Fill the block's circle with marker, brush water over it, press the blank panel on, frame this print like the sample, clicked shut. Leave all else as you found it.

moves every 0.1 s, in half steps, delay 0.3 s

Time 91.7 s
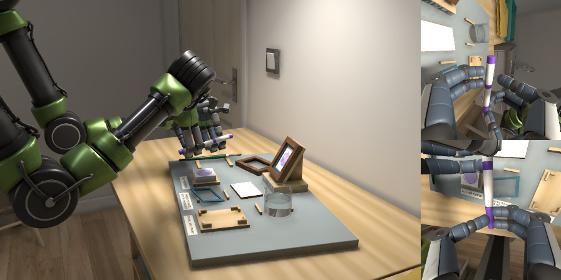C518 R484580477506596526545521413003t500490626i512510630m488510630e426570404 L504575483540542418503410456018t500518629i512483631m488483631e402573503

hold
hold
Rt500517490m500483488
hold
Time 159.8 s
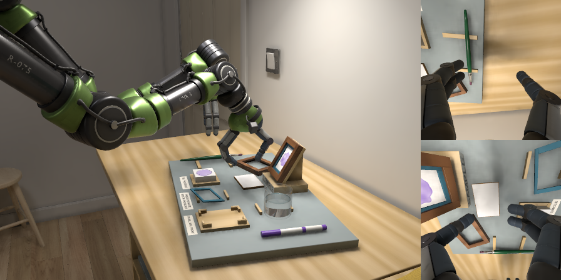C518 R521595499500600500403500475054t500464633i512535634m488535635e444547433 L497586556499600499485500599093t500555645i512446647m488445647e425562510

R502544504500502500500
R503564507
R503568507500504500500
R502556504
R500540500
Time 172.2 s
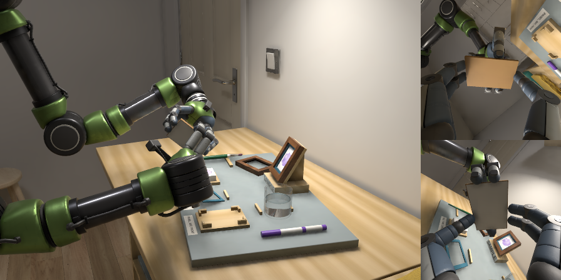C518 R487570466519479596562426472053t500465631i512536635m488536636e404576386 L485568468481520404576564498078t500548645i512452647m488452647e404573500

hold
R497500497
L500496511
R496500495t500500499 L504494529502500499500
R498500495t500499501 L507494545510498498500
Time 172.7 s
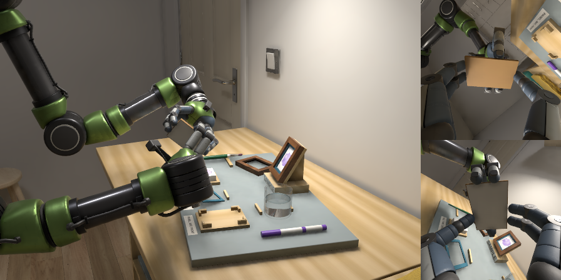C518 R487570466519479596562426472053t500465632i512536635m488535635e404576386 L485568468481520404576565498078t500547645i512452647m488452647e404573500

R497500493 L509502551525496497500
R497500493i500499500 L509512544538496496500
R496500491 L508518538544496496500
R496500491 L508520532546496495500
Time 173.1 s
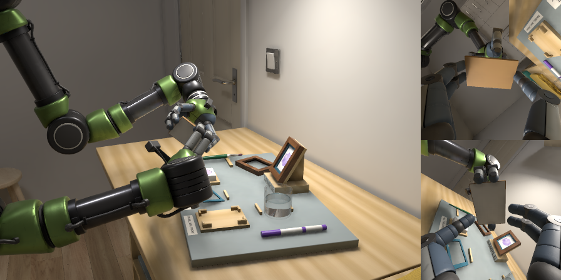C518 R487570465519479596562426472053t500465632i512536635m488534635e404576385 L486567473481523404577564500078t500547645i512452647m488452647e405572501

R496500491 L507520530548496494500
R496500491 L507520530548496494500
R496500491 L507520530548496494500
R496500491 L507522530549494496500
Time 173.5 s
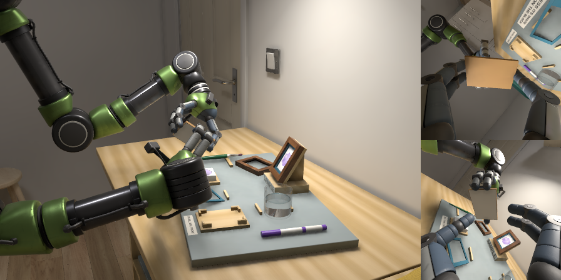C518 R487570464519479596562426472054t500464633i512535635m488534635e403576385 L488571480485545412578560517078t500547645i512452647m488452647e408571502

R496502491 L507522530549494496500
R496502491 L507522530549494496500
R498502490 L507522530548496494500
R498500490 L508522527548496494500
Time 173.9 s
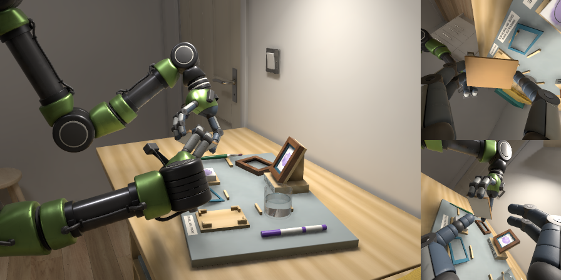C518 R487570463519479596562426472054t500464633i512535635m488534635e403576385 L490575485488567427579551534078t500547645i512452647m488452647e409571501

R498500490 L508522527550496493500
R496500491 L508522527550496493500
R496500491 L506524528549496496500
R495500494 L506524528549494496500
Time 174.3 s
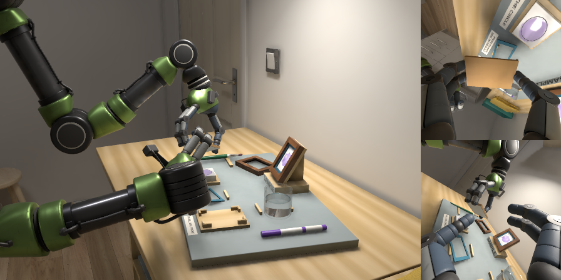C518 R486571461519479596562426472054t500464633i512535635m488534635e402577385 L491580490492584447579537548078t500547645i512452647m488452647e409571498

R495500494 L506524528549494496500
R498500495 L508526527548494494500
R498500495 L508530527548496494500
R498500495 L505538522540496495500
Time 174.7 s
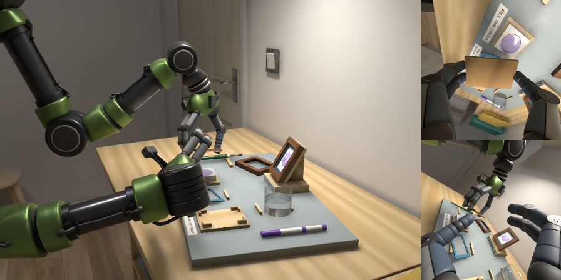C518 R486571460519479596562426472054t500464633i512535635m488534635e402577385 L493584496496596472578521559078t500547645i512452647m488452647e408571495

L503544516527498497500
R498500496 L500542509
hold
L498512501502500499500
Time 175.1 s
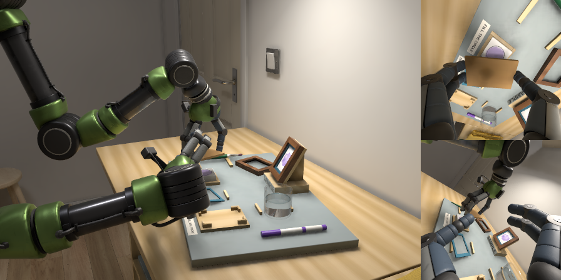C518 R486571459519479596562426472054t500464633i512535635m488534635e401577384 L495589500499600496577503564078t500547645i512452647m488452647e405572492

hold
hold
hold
hold
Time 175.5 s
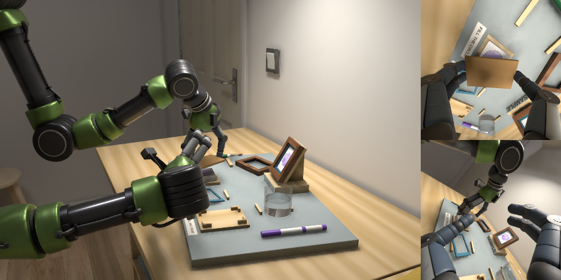C518 R486571459519479596562426472054t500464633i512535635m488534635e401577384 L495594501500600500577500564078t500547645i512452647m488452647e402573492

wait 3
L494512507
L489526516499500498500
L487538519
L487538519
L492530512
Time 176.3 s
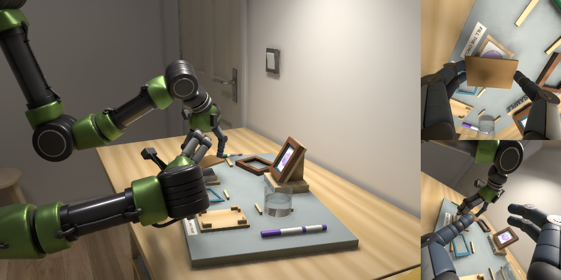C518 R486571459519479596562426472054t500464633i512535635m488534635e401577384 L494595502500600500577500564078t500547645i512452647m488452647e402573492

L494522507
hold
L497506499
hold
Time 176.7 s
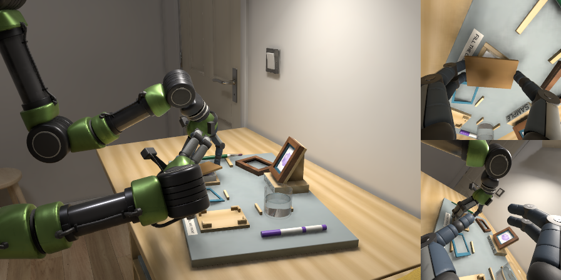C518 R486571459519479596562426472054t500464633i512535635m488534635e401577384 L493601504500600499577500564078t500547645i512452647m488452647e398574492

hold
hold
Lt500486499i500512499m500512499
L498498501t500495500i500504500m500504500
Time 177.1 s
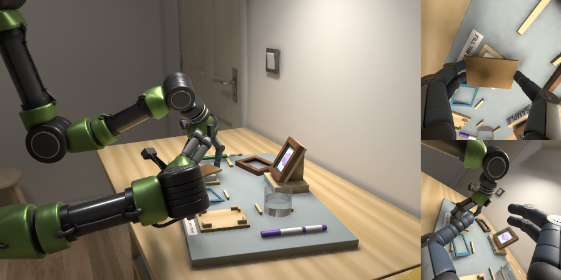C518 R486571459519479596562426472054t500464633i512535635m488534635e401577384 L493602504500600500577500564078t500547645i512452647m488452647e397575492

Lt500501500i500499500m500499500
Lt500502500i500498500m500498500
Lt500503500i500497500m500497500
hold
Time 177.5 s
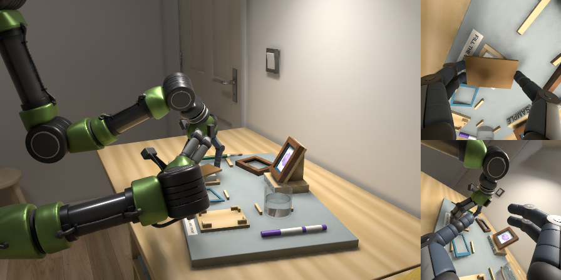C518 R486571459519479596562426472054t500464633i512535635m488534635e401577384 L493602504500600500577500564080t500548645i512451647m488451647e397575492

hold
L497492499t500502500i500501500m500501500
L497486499t500501500i500501500m500501500
L497478499
